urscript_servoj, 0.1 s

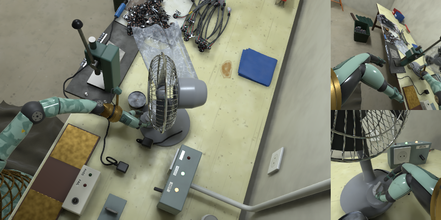R joints 107 10 -42 61 138 23 -20, 497 -534 73, 64 -41 -65, -51 -86 3, 23, tips 12 15 104, 12 63 105, 5 37 53. L joints 124 52 90 95 128 58 -96, 408 54 310, -20 -91 -36, -90 3 43, 81, tips 13 10 103, 18 -89 104, 3 -89 105. Torso joints 535. Camera 47 -668 1189, 42 6 -91, 37 -92 11
servoj([1.8712, 0.1740, -0.7255, 1.0667, 2.4164, 0.3962, -0.3430]) # right
rq_move(183) # right
set_thumb([0.012, 0.015, 0.104]) # right
set_index([0.012, 0.063, 0.105]) # right
set_middle([0.005, 0.037, 0.053]) # right
servoj([2.1571, 0.9001, 1.5745, 1.6554, 2.2399, 1.0175, -1.6818]) # left
rq_move(0) # left
set_thumb([0.013, 0.010, 0.103]) # left
set_index([0.018, -0.089, 0.104]) # left
set_middle([0.003, -0.089, 0.105]) # left
set_torso([0.535])

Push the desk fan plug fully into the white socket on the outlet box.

servoj([1.9686, 0.1510, -0.7930, 1.2900, 2.2608, 0.1241, -0.4236]) # right
rq_move(148) # right
set_thumb([0.013, 0.007, 0.104]) # right
set_index([0.013, 0.071, 0.105]) # right
set_middle([0.005, 0.037, 0.057]) # right
servoj([2.1568, 0.8963, 1.5741, 1.6521, 2.2399, 1.0172, -1.6816]) # left
